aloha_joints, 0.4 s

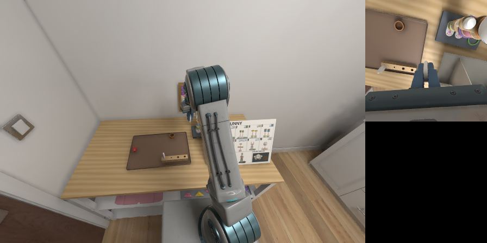R joints -19 33 -18 93 12 56 -21, 599 60 1007, -1 0 -100, 31 -95 0, 7. Torso joints 547. Base. Camera 5 145 1562, 71 -5 -70, -7 -100 0
[-0.338, 0.581, -0.320, 1.615, 0.205, 0.985, -0.359, 0.07, 0.547, 0.000, 0.000, 0.000]

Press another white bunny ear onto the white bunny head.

[-0.234, 0.598, -0.249, 1.489, 0.153, 1.080, -0.674, 0.00, 0.547, 0.000, 0.000, 0.000]
